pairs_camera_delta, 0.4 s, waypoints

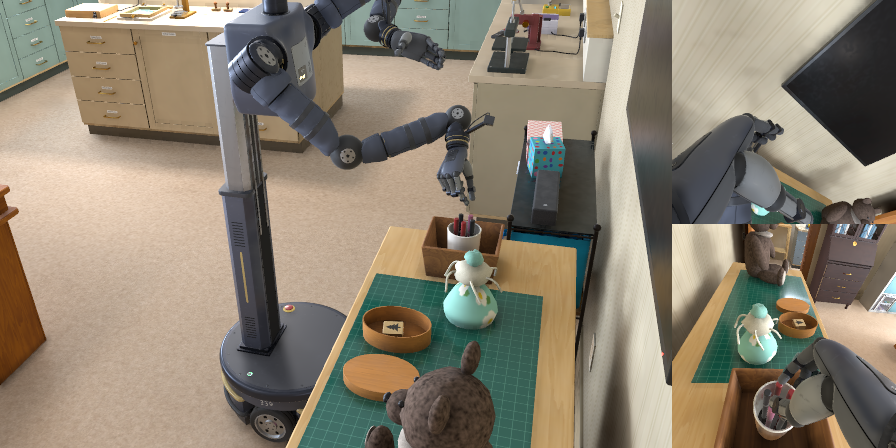R 348 -67 1785, 38 90 18, -62 40 -68, 8, tips 15 31 125, 16 63 125, 6 44 75, -10 40 66, -22 39 60. L 219 -446 1786, -1 61 -79, -100 -5 -3, 96, tips 15 12 123, 21 -106 124, 4 -106 125, -13 -107 122, -28 -104 102. Camera 1909, -4 -86 -50

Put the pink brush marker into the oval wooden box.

R: position x=+6 y=+17 z=+18 rotation rx=+1.6 ry=+2.4 rz=+1.7 grip=-1 thumb thumb_x=+0 thumb_y=+0 thumb_z=+0 index index_x=+0 index_y=+0 index_z=+0 middle middle_x=+0 middle_y=+0 middle_z=+0 ring ring_x=+0 ring_y=+0 ring_z=+0 little little_x=+0 little_y=+0 little_z=+0 | L: position x=+0 y=+0 z=+0
